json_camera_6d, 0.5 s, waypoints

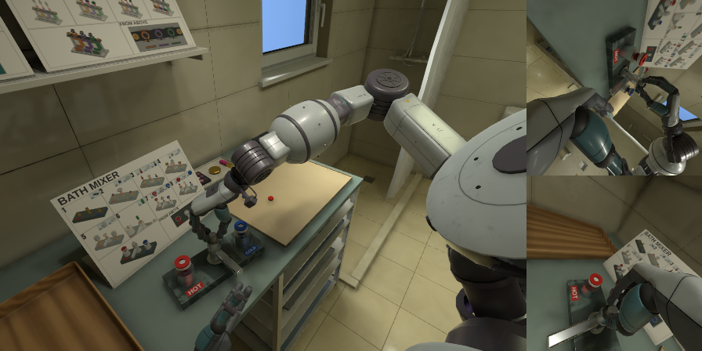R -143 162 759, -1 82 58, -100 -1 0, 17, tips 22 38 153, 35 75 155, 8 76 155. L -52 254 575, 50 -82 27, 3 -29 -96, 119, tips 21 14 152, 30 -130 154, 6 -130 154. Base. Camera 1504, -1 -83 -56
{"right": {"position": [-0.143, 0.162, 0.759], "rotation": [-0.010, 0.579, -0.815, -1.000, -0.015, 0.002], "gripper": 0.017, "thumb": [0.022, 0.038, 0.153], "index": [0.035, 0.075, 0.155], "middle": [0.008, 0.076, 0.155]}, "left": {"position": [-0.052, 0.254, 0.575], "rotation": [-0.863, -0.488, 0.127, 0.026, -0.294, -0.955], "gripper": 0.119, "thumb": [0.021, 0.014, 0.152], "index": [0.030, -0.130, 0.154], "middle": [0.006, -0.130, 0.154]}, "base": [0.000, 0.000, 0.000]}

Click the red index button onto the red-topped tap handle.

{"right": {"position": [-0.131, 0.131, 0.752], "rotation": [-0.011, 0.579, -0.815, -1.000, -0.016, 0.002], "gripper": 0.032, "thumb": [0.021, 0.031, 0.153], "index": [0.034, 0.084, 0.154], "middle": [0.009, 0.084, 0.154]}, "left": {"position": [-0.051, 0.254, 0.575], "rotation": [-0.863, -0.489, 0.127, 0.026, -0.294, -0.955], "gripper": 0.119, "thumb": [0.021, 0.014, 0.152], "index": [0.030, -0.130, 0.154], "middle": [0.006, -0.130, 0.154]}, "base": [0.000, 0.000, 0.000]}
